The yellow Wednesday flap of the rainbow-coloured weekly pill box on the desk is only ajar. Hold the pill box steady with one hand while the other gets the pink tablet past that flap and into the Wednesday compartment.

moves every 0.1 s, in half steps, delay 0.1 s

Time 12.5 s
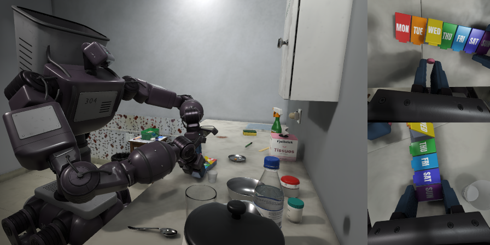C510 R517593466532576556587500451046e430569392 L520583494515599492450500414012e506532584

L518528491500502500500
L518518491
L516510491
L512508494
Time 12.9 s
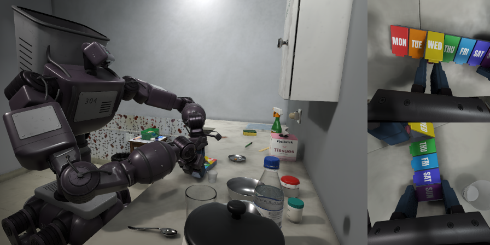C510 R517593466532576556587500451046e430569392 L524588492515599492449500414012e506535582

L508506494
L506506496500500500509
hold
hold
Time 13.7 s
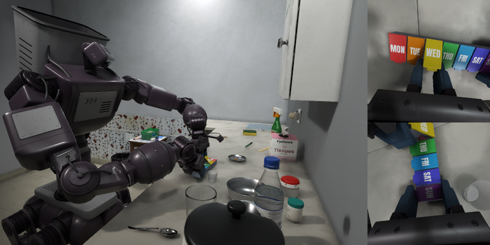C510 R517593466532576556587500451046e430569392 L525590491515599491449500414021e507536580

hold
R500500500500500500516 L492486506
L486470511500500500529
L485446519
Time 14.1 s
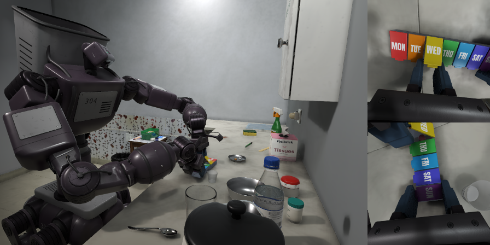C510 R517593466532576556587500451046e430569392 L524588492515599492449500414021e507536581

L485430527
L490424538
R498496500 L496428544
R496484494 L499444536
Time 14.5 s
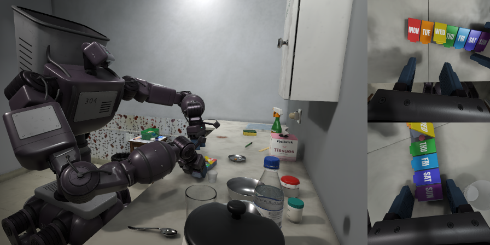C510 R517593466532576556587500451062e430569392 L522573498515598491449500414050e506526587

R493468486 L499462524
R489450478 L500482512
R487434474e499482474
R483422473e501478472 L500500500
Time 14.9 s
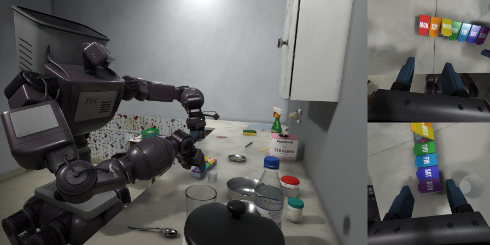C510 R515585462532576556587500451062e429567389 L522566503515599491449500414050e504518593

R483420471
R483420471
R485424475
R489440480
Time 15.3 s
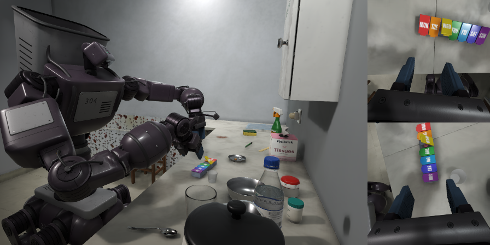C510 R511568456532576556587499450062e430562382 L522566503515599491449500414050e504518593

R493460486
R496480494
hold
R500500500
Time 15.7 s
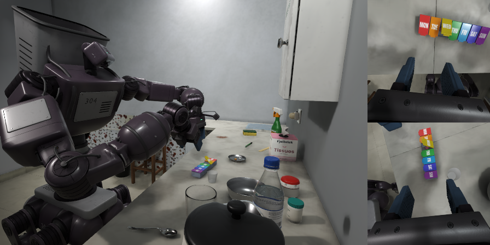C510 R510560454532576556587500451062e430557379 L522566503515599491449500414050e504518593

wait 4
R498500500
hold
hold
hold
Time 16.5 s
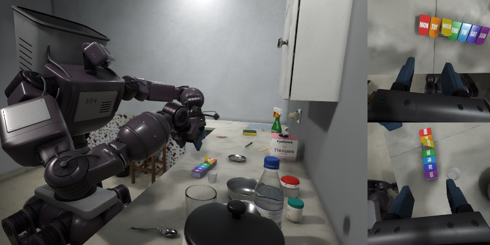C510 R509560454532576556587500451062e430558379 L522566503515599491449500414050e504518593

hold
hold
hold
hold
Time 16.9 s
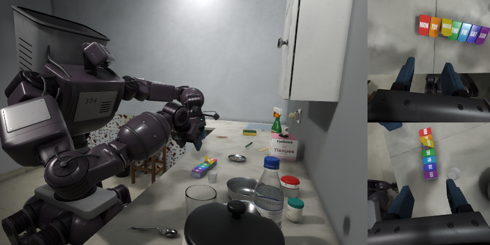C510 R509560454532576556587500451062e430558379 L522566503515599491449500414050e504518593

hold
hold
hold
hold
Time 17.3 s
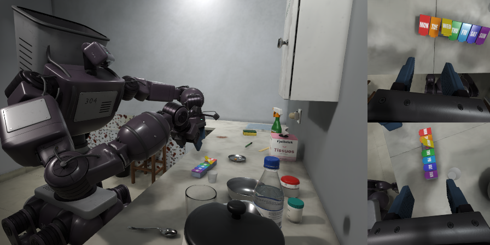C510 R509560454532576556587500451062e430558379 L522566503515599491449500414050e504518593

done
